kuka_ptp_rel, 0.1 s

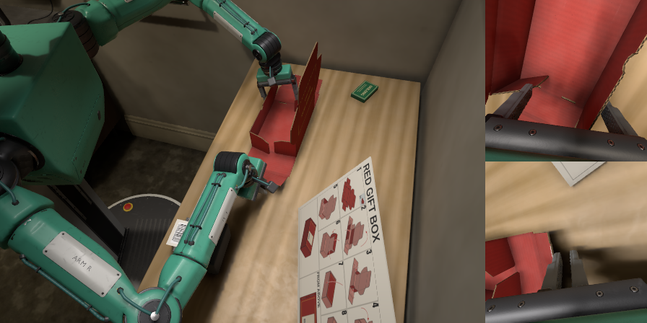R joints 63 31 -80 106 51 -71 97, 592 -42 47, 35 26 -90, -32 -87 -37, 13. L joints 90 52 -107 94 80 -62 -54, 655 323 65, 22 -3 -97, -96 16 -22, 102. Torso joints 611. Base. Camera 618 -582 905, -9 59 -80, 100 3 -8

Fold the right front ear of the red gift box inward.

R: PTP_REL {A1 -2.39, A2 0.07, A3 0.25, A4 0.49, A5 -5.82, A6 3.21, A7 2.67}
R: GRIP(14.2)
L: PTP_REL {A1 0.04, A2 0.03, A3 0.00, A4 0.10, A5 -0.04, A6 -0.04, A7 0.08}
L: GRIP(100.9)
